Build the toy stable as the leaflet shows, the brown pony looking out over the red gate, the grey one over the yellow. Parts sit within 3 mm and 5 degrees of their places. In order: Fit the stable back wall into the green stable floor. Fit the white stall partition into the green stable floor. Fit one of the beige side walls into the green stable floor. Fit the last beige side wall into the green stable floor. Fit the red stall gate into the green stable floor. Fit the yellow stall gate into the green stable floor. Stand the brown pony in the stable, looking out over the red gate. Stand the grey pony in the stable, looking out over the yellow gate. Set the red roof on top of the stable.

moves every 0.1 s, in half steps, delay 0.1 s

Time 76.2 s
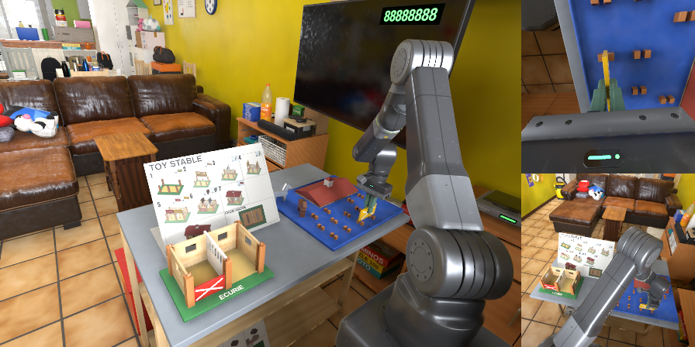C526 R611644474500600500439500580004e594512422

R447448461500502500500
R427454447
R415460439
R411466437
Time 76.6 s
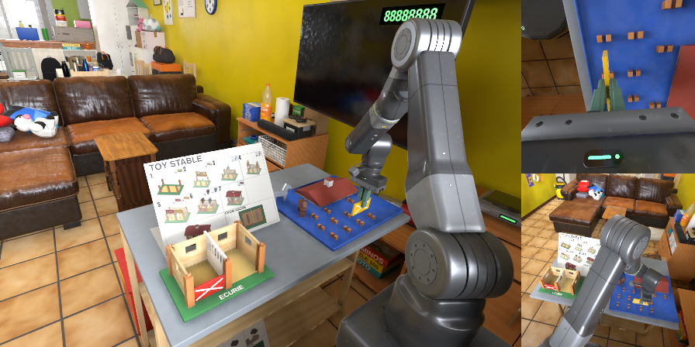C526 R598634465500600500440500580004e588502412

R411470437
R412472436
R411476434
R409478436
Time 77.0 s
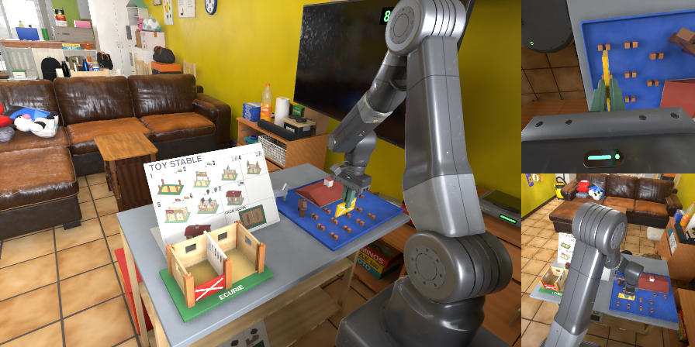C526 R579628451500600500440500580004e578494399

R409478436
R409480436
R409482436498502501500
R409484436
